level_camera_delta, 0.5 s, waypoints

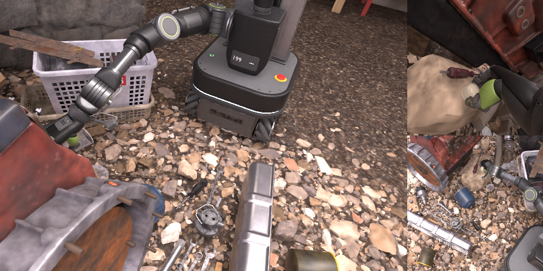R -315 662 548, -14 98 -11, -75 -17 -64, 35, tips 16 24 114, 25 76 114, 6 75 115, -11 71 111, -28 72 99. Camera 826, 9 69 72, 99 -13 0

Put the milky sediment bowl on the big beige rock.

R500498501500500500505t500497500i500503500m500503500r500503500l500503500
